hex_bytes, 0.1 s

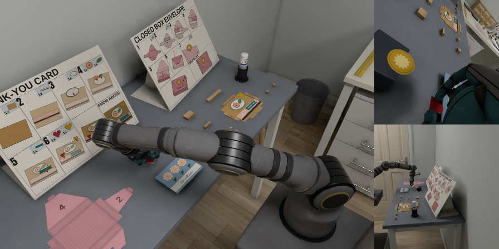R -116 725 601, 0 100 0, 85 0 53, 9, tips 15 24 91, 15 54 91, 6 38 53. Base. Camera 765, 0 69 73, 100 0 0

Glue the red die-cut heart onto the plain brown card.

8018067FE800800800FFF8008008008008008008008008007D6760800
